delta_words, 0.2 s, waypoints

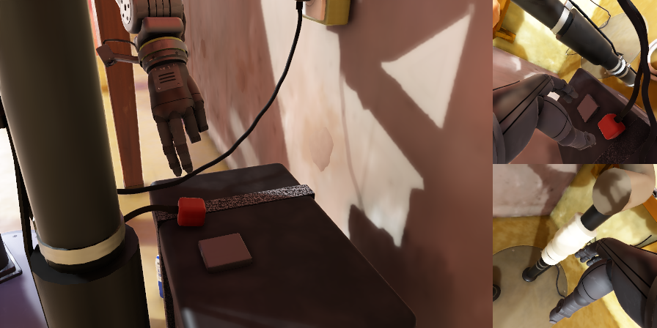R -228 101 -89, 0 100 0, 68 0 -73, 81, tips 13 -10 103, 18 89 104, 3 90 105, -11 90 102, -24 88 86. L -86 253 501, 20 98 4, -20 0 98, 61, tips 13 -3 104, 20 -76 105, 5 -76 105, -8 -34 55, -18 -33 50. Camera 829, 1 47 88, 100 -2 0

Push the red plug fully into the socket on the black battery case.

R right 0 L down 2 away 1 close 2t500498500i500502500m500502500r500500500l500500500
